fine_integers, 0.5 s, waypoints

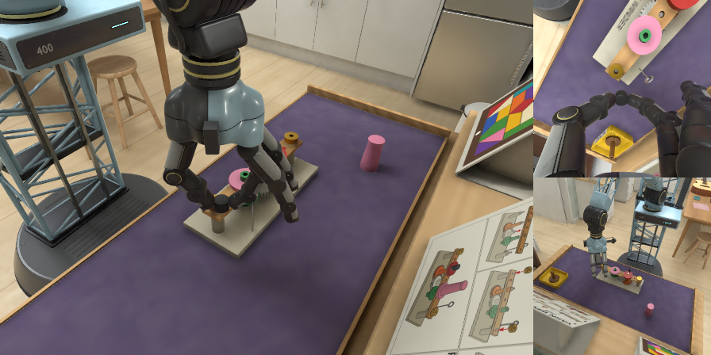R 719 -185 938, 2 0 -100, 84 53 1, 16, tips 0 -22 175, 30 101 174, 0 17 177, -30 95 176. Camera 934 -464 1277, -35 67 -65, 87 49 4
71860,-18502,93794,15075,27380,68,1610,0,-2214,17521,3034,10094,17384,0,1726,17725,-3034,9493,17633

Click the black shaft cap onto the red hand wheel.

70729,-7514,97426,10957,29328,36,136,0,-1015,17061,3034,9528,17591,0,-113,16947,-3034,9470,17646
